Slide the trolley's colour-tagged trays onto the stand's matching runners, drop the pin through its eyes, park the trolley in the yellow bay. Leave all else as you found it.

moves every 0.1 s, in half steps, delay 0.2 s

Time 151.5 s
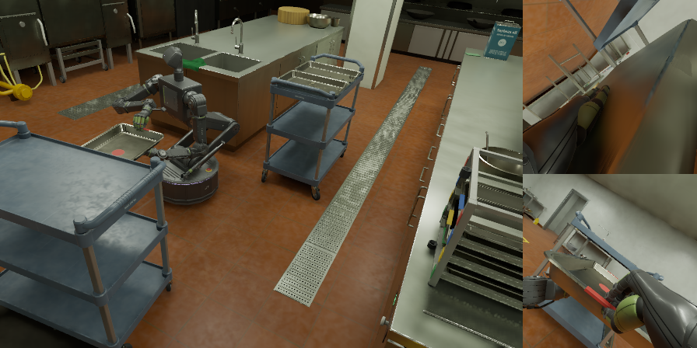C534 R329766758492577437491437423000t516538622i521551625m505548623r488546621l472549609e269767841 L321763712458411485585455529029t554395574i526356597m504346602r482355597l460376584e418808778

R500450502e499452496 L499442502t500501501e493458498
R500448502e499452494 L500440502t499500501e495458497
R500452502e499454496 L500442502t498500501i500503503m500503503e495458497
R500456502e500458500 L499448502t497499501e492460500
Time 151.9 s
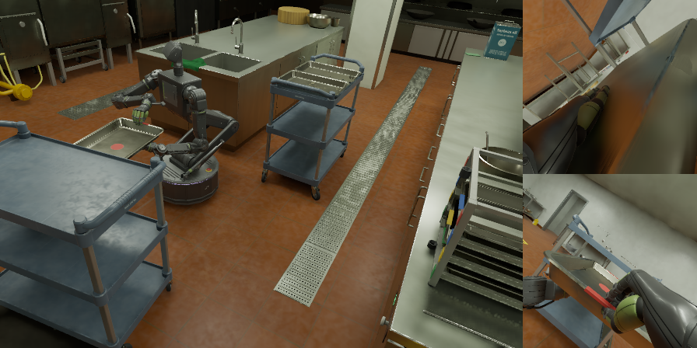C534 R329756758492577437491437423000t516538622i521551625m505548623r488546621l472549609e269757840 L321753712458411485584455529029t553396574i527357597m504347602r482356598l460376584e418798778

R500460502e500460500 L499452502t498500500r501500501e490460502
R500460502e500458500 L499452502e492460502
R500460502e500458500 L500450502t500501500i501503503m501503503e492460502
R500458502e500458498 L500450502t499500501e492460502
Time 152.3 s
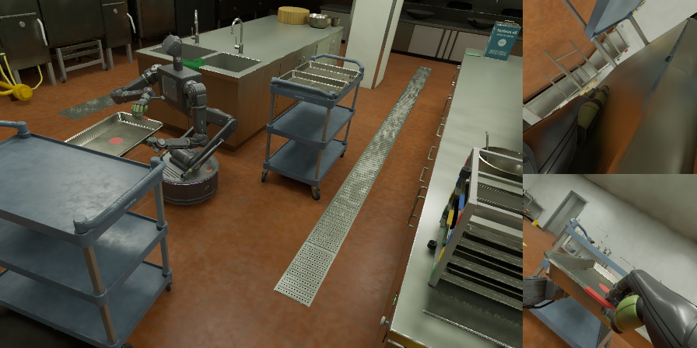C534 R329746758492577437491437423000t516538622i521551625m505548623r488546621l472549609e269748840 L321743712458411485584455529028t552395574i526356597m504347602r482355597l460376584e418789777

R500456502e500456498 L500448502e494460500
R500458502e500458500 L499450502r499501501e494460500
R500456502e500458500 L499450502t498499500i500503504e492460500
R500458502e500458500 L499452502t498500500r499500500e492462502
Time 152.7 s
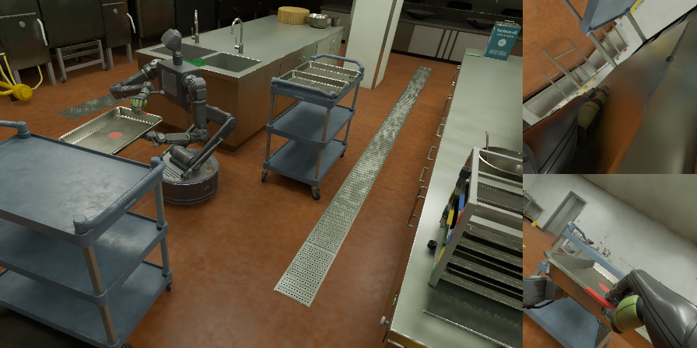C534 R329737758492577437491437423000t516538622i521551625m505548623r488546621l472549609e269739840 L321734712458411485584455529028t551395574i527356596m505347601r483355597l460376584e418780777

R501460504e500458500 L500452502t499500500i500503504m500503504e492462502
R501462504e500460500 L501452504e493462504
R500462502e500460500 L500452502t499500501i500503503e492462502
R500458502e500458498 L499448502m500504504e492460500
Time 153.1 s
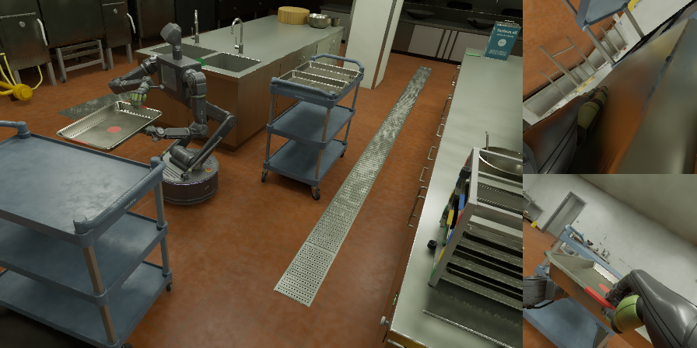C534 R329729758492577437491437423000t516538622i521551625m505548623r488546621l472549609e269730840 L321726712458411485585455529028t549394574i527356596m504346601r482354597l460376584e418771777

R500458502e500458498 L499450502r500501500e492460500
R501458504e500458500 L499450502t500500501i500504504e492460502
R501458504e500458498 L500450502e494460501
R500458502i497472483r501496497e500458498 L500450502t501501500r500501500e494460501
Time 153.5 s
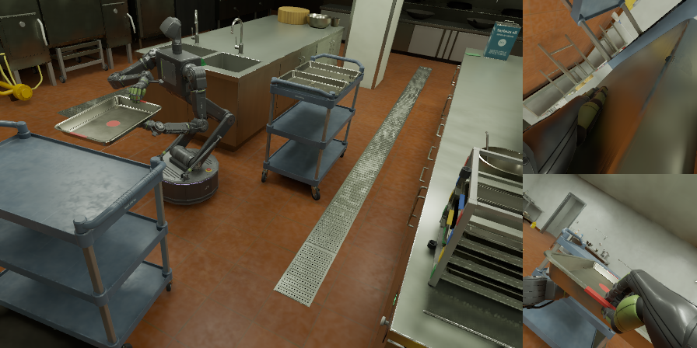C534 R329719758492577437491437423000t516538622i521551625m505548623r488546621l472549609e269721840 L321716712458411485584455529028t549394574i527356596m504347602r482355597l460376584e418762777

R500460502e500458500 L499452504t499501500e492460502
R500460502e500458500 L499452504t501501500r500500501e492460502
R500456502e500456498 L500448502t504502501r500500501e492460500
R500458502e500458498 L500450502t504501501i499504504r500500501e492460500
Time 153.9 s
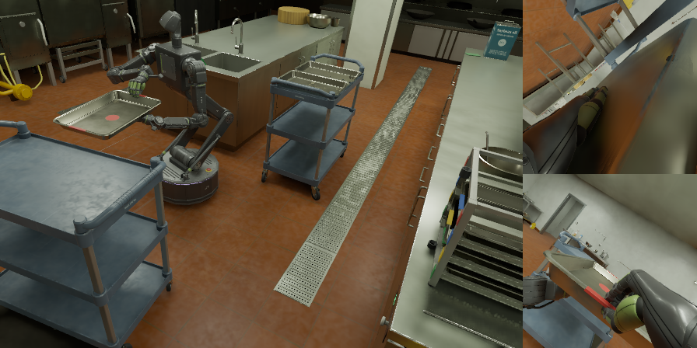C534 R329710758492577437491437423000t516538622i521551625m505548623r489546620l472549609e269712840 L321707712458411485584455529027t549394574i527357597m505347602r482356597l460376584e418753777

R501458504e500458500 L499450502e492460500
R501458504e500458500 L499450502i499504505m499503504e492460500
R501458504e500458500 L500450502t501501500e494460500
R500460502e500458500 L501452504e494460500
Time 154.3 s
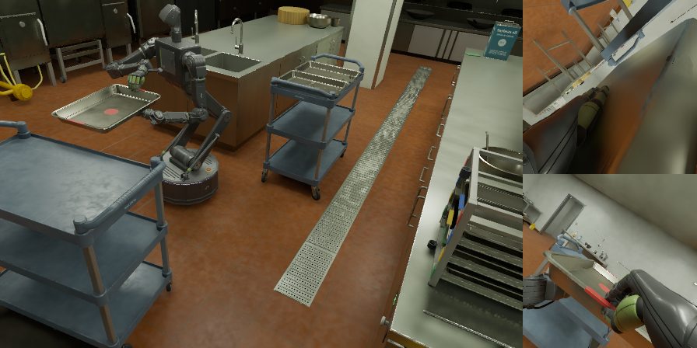C534 R329701758492577437491437423000t516538622i521551625m505548623r489546620l472549609e269703840 L321698712458411484584455529028t552395575i527357597m504347602r482355597l460376584e418744778

R500458502e500458500 L501450504t502501500i499503504e492460500
R501458504m501488492r500497498e500456500 L499448502t502501500m500502503e492460500
R501458504e500458500 L499450502t501500500e492460500
R501458504e500458500 L499452502m499502502e492460500
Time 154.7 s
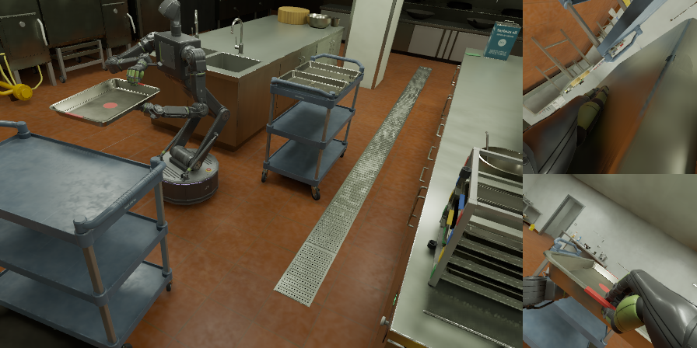C534 R329692757492577437491437423000t516538622i521551625m504548623r489547620l472549609e269694840 L321689712458411484584455529029t552395574i527356597m505347602r482355597l460376584e418735778

R501458504e500458500 L500450502t499500500e492460500
R501458504e498456500 L501450504i500503503e492460500
R501460504e498458500 L501452504r501500500e492460502
R501466504e499462502 L499458502m500503503e490462502
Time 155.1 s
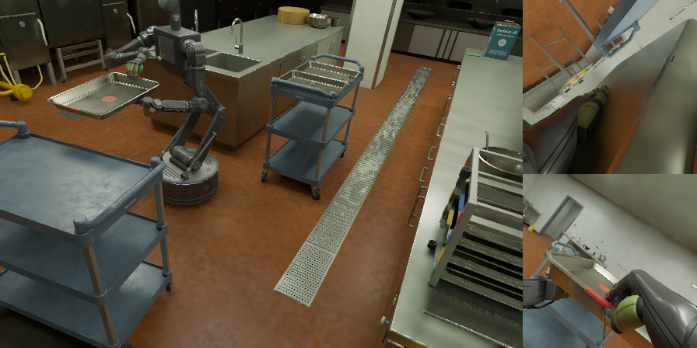C534 R329683758492577437491437423000t516538622i521551625m504548623r488547620l472549609e269685840 L321680712458411484585455529028t551395574i526356597m504346602r482355597l460376584e418726778

R500474502e499466504 L499464502e489464505
R500480502e499474502 L500470502t501500501i500504504m500504503r500501501e490474502
R501486504e500486502 L501478504e492486500
R501492504i497471482m502487492e500494500 L499484504t500500501m500504504
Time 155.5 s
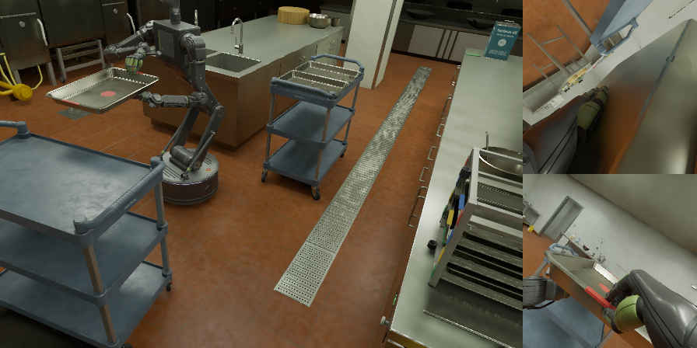C534 R329677757492577437491437423000t516538622i521551625m504548623r488547620l472549609e269676841 L321674712458411484584455529029t550395574i526356596m504346601r483355597l460376584e418717778

Re498496499 Lm501502503
Lt500501501
Lm501503504
hold
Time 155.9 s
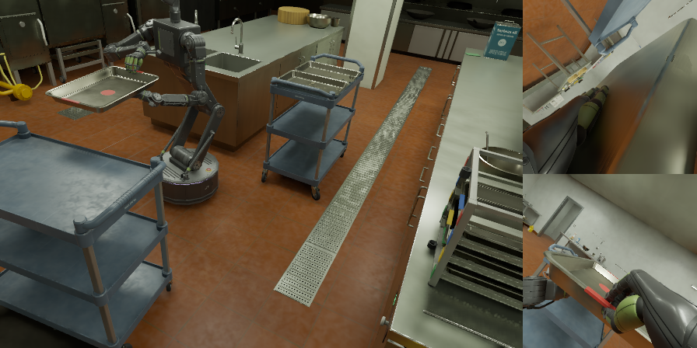C534 R329675758492577437491437423000t516538622i521551625m504548623r488547620l472549609e269675841 L321672712458411485585455529028t551395574i526356596m504347601r482355597l460376584e418715779

Li500504504r500501501
B502502503
Li500504504 B505505511
Li500504505 B510510521
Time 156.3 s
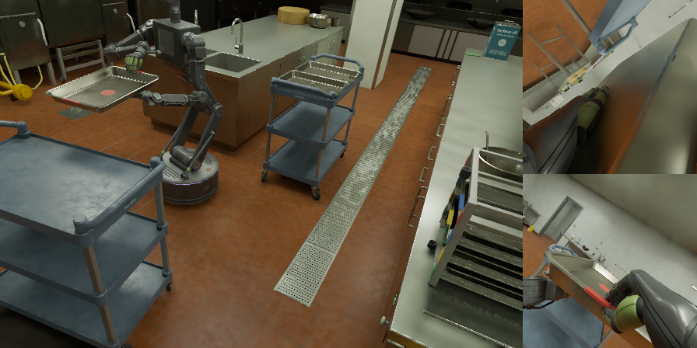C534 R329675757492577437491437423000t516538622i521551625m504548623r488547620l472549609e269675841 L321672712458411485584455529028t551395574i527357597m505347602r483355597l460376584e418715779

Rr500498499 B515515530
L503494495 B519520540
Lm500503503 B523524548
Li499504504 B526528556
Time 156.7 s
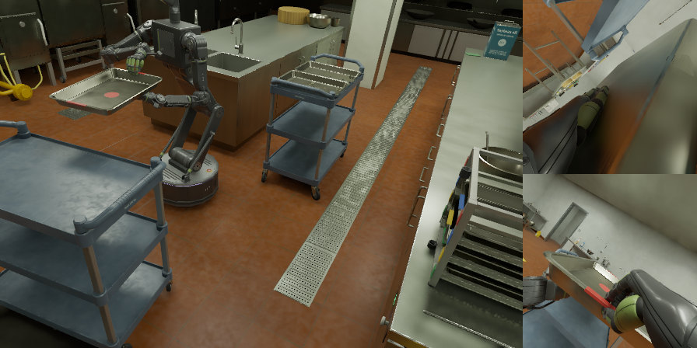C534 R335675748497577437496436423000t516538622i521551625m504548623r488547620l472549609e270674829 L330672701459411482582455535028t551395575i527357597m505347602r483355598l460376584e421715775

B529531562
Lm499503503 B531534568
B533537572
Lt499500500r499500500 B534539575
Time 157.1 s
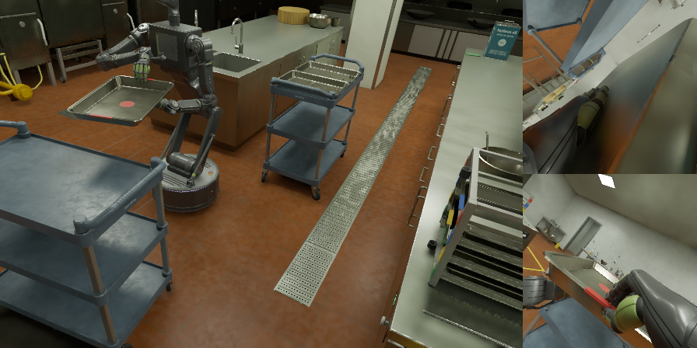C534 R355675724508577437510437423000t516538622i521551625m504548623r487547620l472549609e275674794 L358672677463411474574455549028t551395575i527357597m505347602r483355598l460376584e434715767

Lt500500499 B536540578
Lm500503504 B536540579
Lt501500500i499503504 B536540580
Lr501500500 B535539578
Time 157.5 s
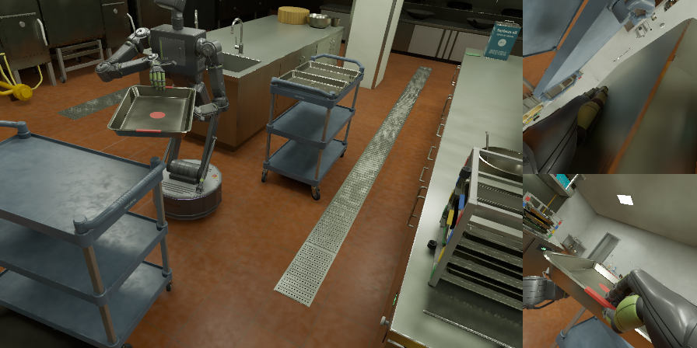C534 R386675698523577441528437428000t516538622i521551625m504548623r487547620l472549609e292674750 L401672654470411466561455565028t550395574i527357597m504347602r482355597l460376584e453715759

Lm499503503 B534538575
B532536570
Li500504504 B531534566
Lt500501501 B528530559
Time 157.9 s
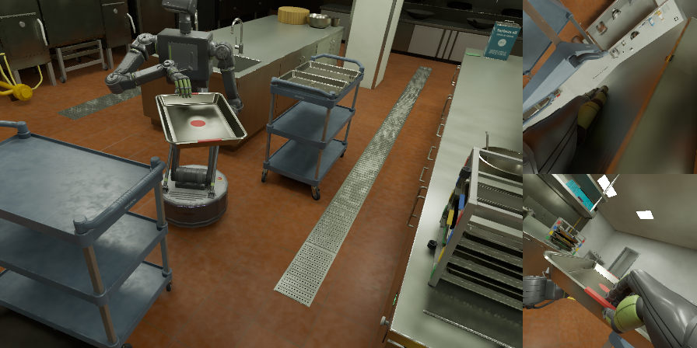C534 R419675683534577447542437435000t516538622i521551625m504548623r487547620l472549609e320674708 L442672642477411461546455576028t551394574i526356597m504347602r482355597l460376584e474715756

Li500504503 B525526553
Li500503503m500502503 B521522545
B517518536
Li500504504 B512513527
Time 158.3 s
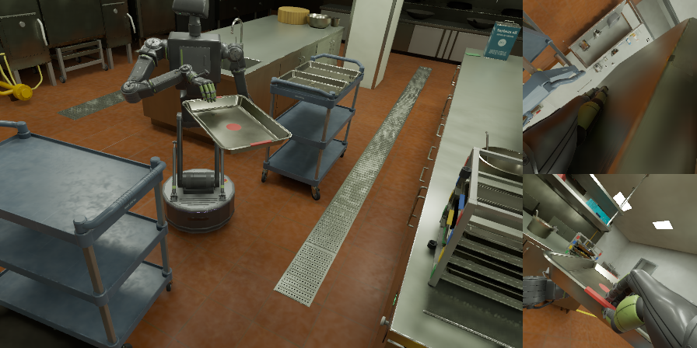C534 R453675674544578455555437445000t516538622i521551625m504548623r487547620l472549609e348674681 L485672640486411457530455584028t550395574i527357597m504347602r483355597l460376584e490715757

Li500504504r499500500 B508508518
Lm500504504 B504504508
Li499503504 B503501502
Lm500503503 B506500502
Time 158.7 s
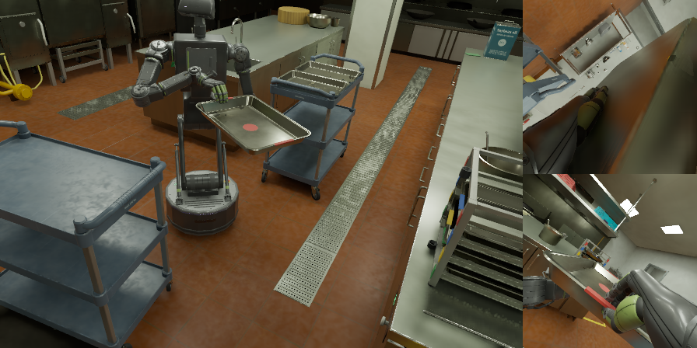C534 R466675673548577458559437449000t516538622i521551625m504548623r487547620l472549609e363675671 L500672641489411456523455586028t551395574i527357596m504346602r482355597l460376584e498715759

Li499504505 B512500505
Li499504504m500503503 B517501507
B522501509
B527501511
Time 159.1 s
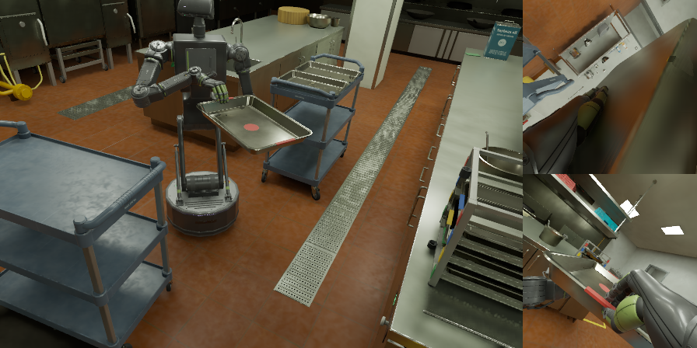C534 R467675671548577459559436450000t516538622i521551625m504548623r487547620l472549609e364675667 L501672639490411456522455587028t551395574i527357597m504346602r482355597l460376584e499715757

B532502513
Li499504505 B536502515
B540502517
B543502518
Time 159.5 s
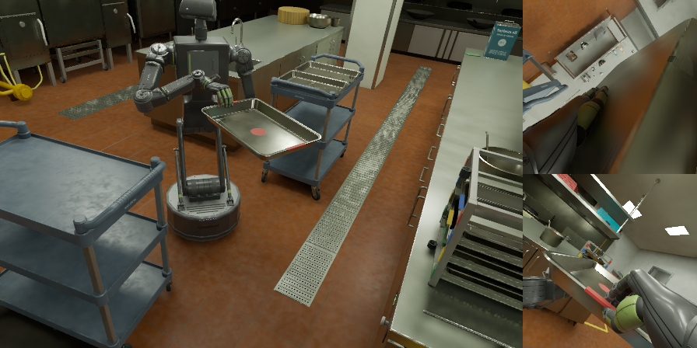C534 R474675660550577461561437452000t516538622i521551625m504548623r487547620l472549609e371674654 L509672629491411456519455587028t551395574i527357597m504346602r482355597l460376584e502715748

B547503519
B551503521
B553503522
Li499504504 B555503523
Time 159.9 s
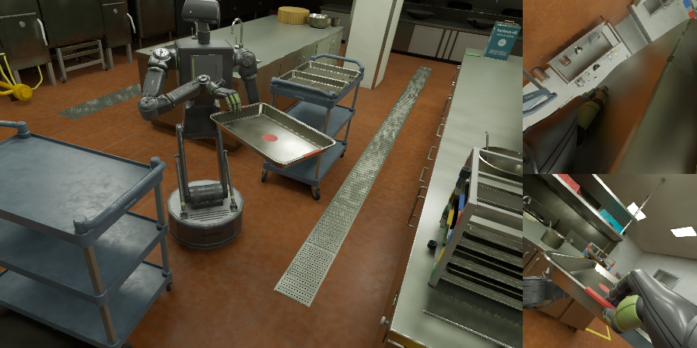C534 R485675644552577463563437456000t516538622i521551625m504548623r487547620l472549609e382674633 L522672615494411455514455588028t550395574i527356597m504347602r482355597l460376584e508715734

B557504524
B559504524
B561504525
Lm501503504 B561504525
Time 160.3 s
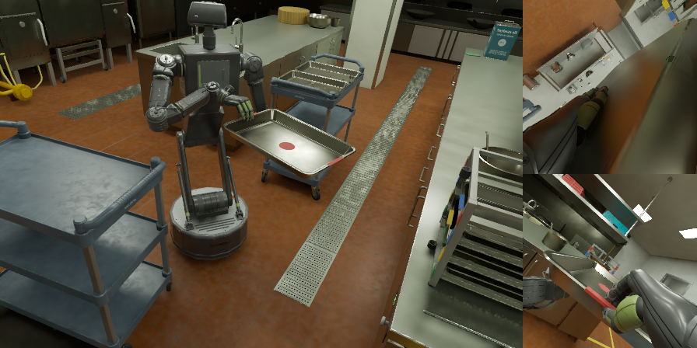C534 R501675625554577467566437460000t516538622i521551625m504548623r487547620l472549609e398674607 L540672599497411455508455589028t550395574i527357597m504347602r482355597l460376584e517715717

B561504525
B561504525
B560504525
Lm500502503 B558503524
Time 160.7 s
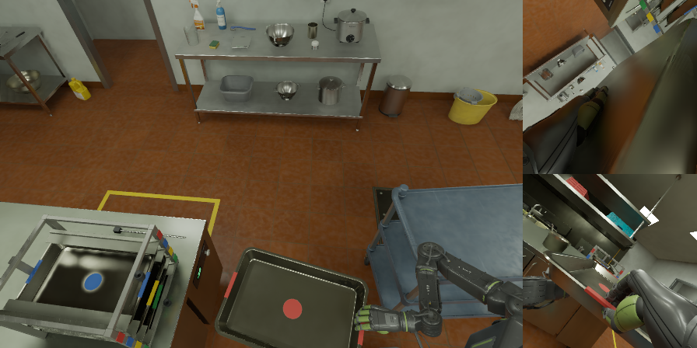C551 R563784311437577506423437507000t516538622i521551625m504548623r487547620l472549609e648784371 L517782317483411542532455417028t550395574i527357597m504346602r482355597l460376584e589825221

Rt498530485i497471481m501486491r501499500 Lm500503503 B557503524
Lt501500500m500504504 B554503523
B552503522
Rm500488492r500498499 Lm500503503 B549503520
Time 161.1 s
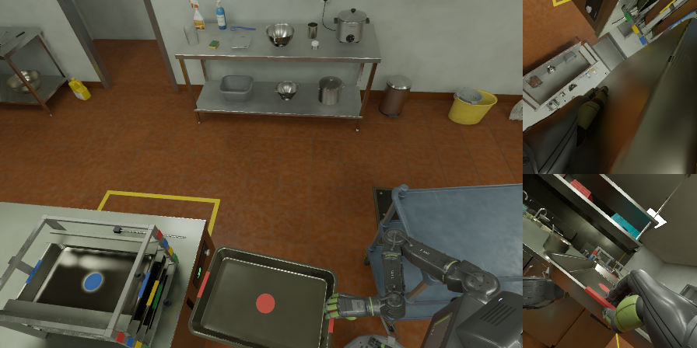C551 R542785319437577502423437502000t516538622i521551625m504548623r487547620l472549609e619784386 L495782322480411541537455419029t550395574i527357597m504346602r482355597l460376584e572825232

B546503519
B542503517
B538502516
B534502514
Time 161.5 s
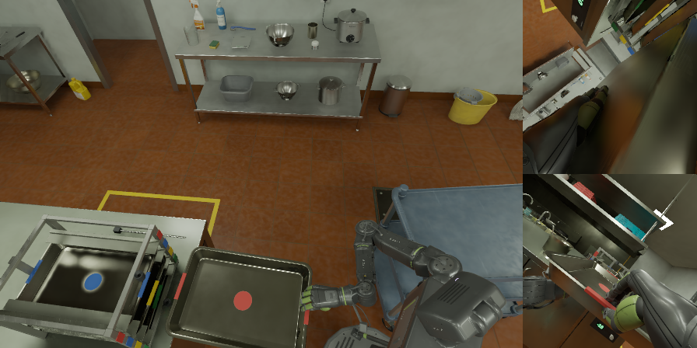C551 R519785326437577497423437497000t516538622i521551625m505548623r488547621l472549609e594784398 L472782326478411539543455422028t551395574i527357597m504346602r482355597l460376584e556825241

B530502513
B525501510
Lt500500501i500504505m501503503 B520500508
B515501506
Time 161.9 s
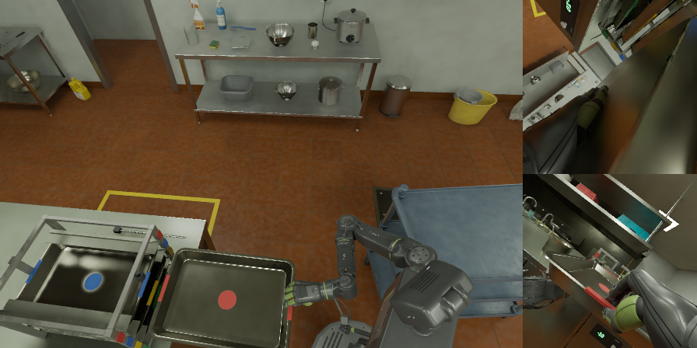C551 R505784329437577495423437493000t516538622i521551625m505548623r488547621l472549609e575784404 L458782327476411538546455423028t551395574i527357597m504347602r482355597l460376584e545825246

B510501505
Lt500501501i500504504
Li500503504m501503504
hold
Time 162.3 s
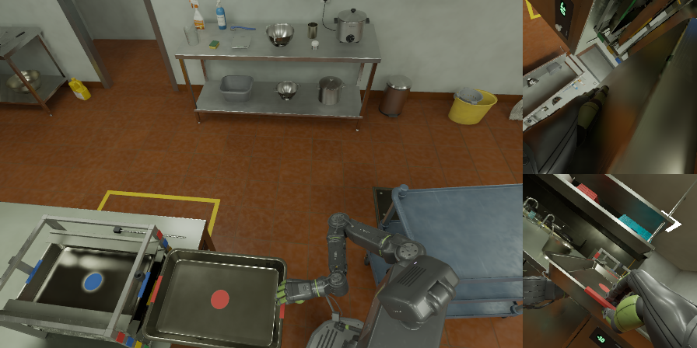C551 R499784331437577493423437492000t516538622i521551625m505548623r488547620l472549609e567784407 L453782328475411538547455424028t552395574i527356597m504347602r482355597l460376584e540825248

Lt501501501m500503504
Li499507507
Lt500501500i499507507m500503503
Li499506506m500502502
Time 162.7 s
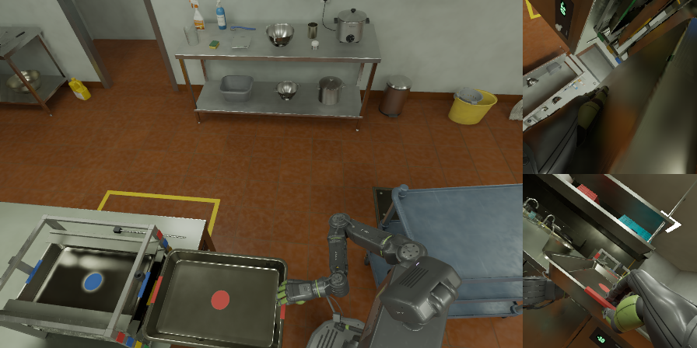C551 R500784330437577494423437492000t516538622i521551625m505548623r488547620l472549609e567784407 L453781327475411538547455424028t551395574i527356597m505347602r482355597l460376584e540825248

Lt499500500i499503503
Lt503501500i499502502m499502501
Lt503500500i499502502m499502502
R504496500500500500500 L504496500500500500500t502500500
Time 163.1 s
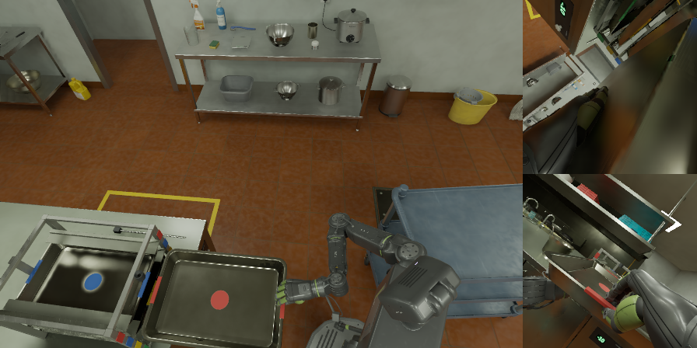C551 R499784330437577494423437492000t516538622i521551625m505548623r488547621l472549609e567784407 L453782328475411538547455424028t550395574i527357597m505347602r482355597l460376584e540825248

R504492500 L504492502i499503503m499503504
R506488503500500500500 L506482503t499500500m499503503
R508478503 L507468505501500504500t499500501e495500511
R511470505500500500500 L509458507501500506500i500504504e493500511
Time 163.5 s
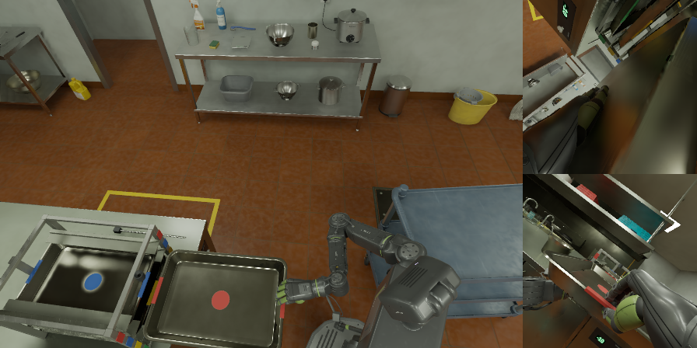C551 R500784330437577494423436492000t516538622i521551624m505548623r488547621l472549609e567784407 L453782328474411539547454425029t552395574i526356596m504346601r482355597l460376584e540825247

R513464506500500502500 L511452509m500503504
R511464505 L511452509503502504500t500501501m500504504
R509466505 L509456509t499500501m501503504
R505470505500500500500 L507458507501500504500t498500501i500504505
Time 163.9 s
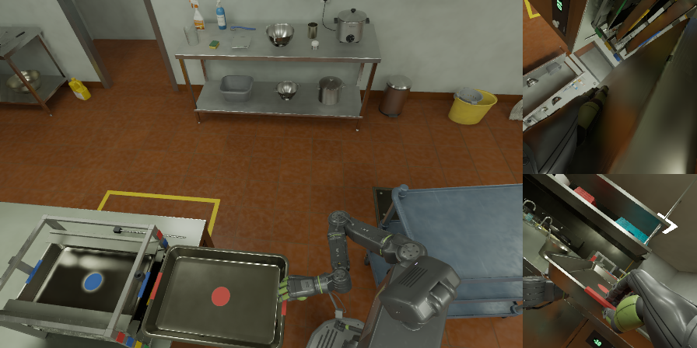C551 R501777332435576494424435493000t516538622i521551624m505548623r488547620l472549609e566781408 L455774329476411538547455425028t551395574i526357596m504347602r482355597l460376584e538824247

R495478505 L497468506501500504500
R485488504 L485480506t499500500i501504505
R481496504500500500500 L481486506i501504504
R486498502e500492504 L485490504t499500500
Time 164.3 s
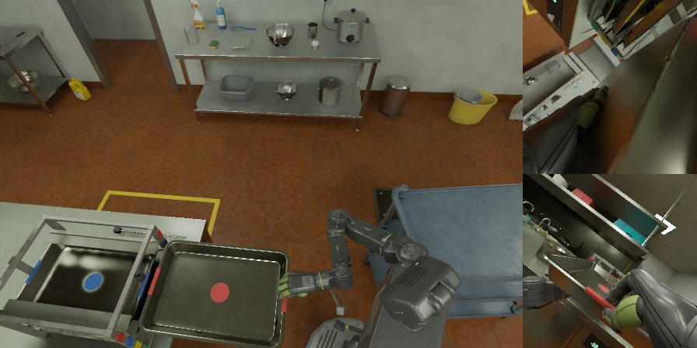C551 R501771333435576494425435493000t516538622i521551624m505548623r488547620l472549609e564778409 L454768331477411538548455424028t550394574i526357597m504347602r482355597l460376584e533823245

R494498501 Lm500503503
hold
L504492500t499500501
hold
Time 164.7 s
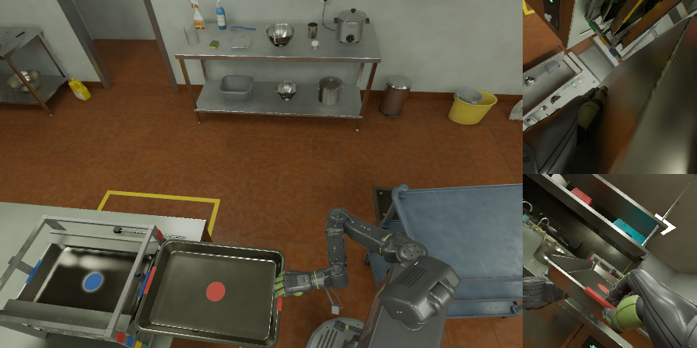C551 R497771333435575494425434493000t516538622i521551624m505548623r488547620l472549609e564777409 L451768331477410538548455424027t550394574i527357597m505347602r482355597l460376584e531822247

Rt499531485i497472482r501497499
R500498500 L500490502i500504504
R496498501 L496488501
R494496501 L494488503m499502503
